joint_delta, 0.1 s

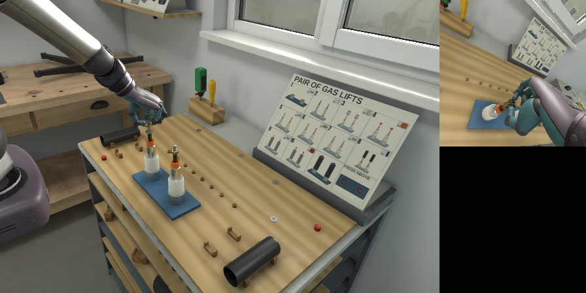R joints 41 11 57 127 114 -30 -93, 458 38 213, -1 1 -100, 94 -34 -1, 8, tips 18 31 107, 18 62 108, 6 45 62, -10 43 56, -22 42 51. Torso joints 718. Base. Camera 101 -680 629, 57 64 -52, 77 -64 5

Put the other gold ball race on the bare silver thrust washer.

R485514487505463498535492t500505497i501495498m500499501r500500500l500500500 B500500500
